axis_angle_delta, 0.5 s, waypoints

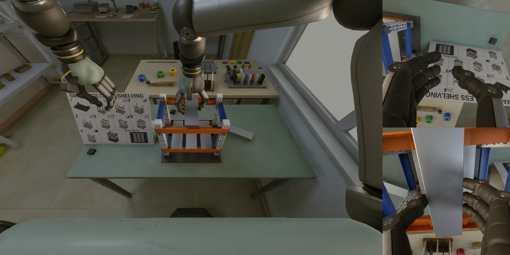R 527 1 1047, -3 1 -100, -1 100 1, 49, tips 0 -36 144, 23 31 146, 0 31 146, -23 31 147. L 473 301 1120, 0 1 -100, -6 100 1, 17, tips 0 18 145, 23 -17 146, 0 -16 146, -23 -16 147. Base. Head 0 52. Camera 130 2 1418, 62 0 -79, 0 -100 0

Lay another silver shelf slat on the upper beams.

right position: 0.6 0.0 -1.1; rotation: -0.02 1.00 0.05 0.6; gripper: 3.4; thumb: 0.0 2.4 -0.6; index: 0.0 -1.4 -0.3; middle: 0.0 -1.4 -0.3; ring: 0.0 -1.4 -0.3
left position: 0.0 0.0 0.0; gripper: 1.6; thumb: 0.0 0.0 0.0; index: 0.0 0.0 0.0; middle: 0.0 0.0 0.0; ring: 0.0 0.0 0.0
base: 0.0 0.0 0.0
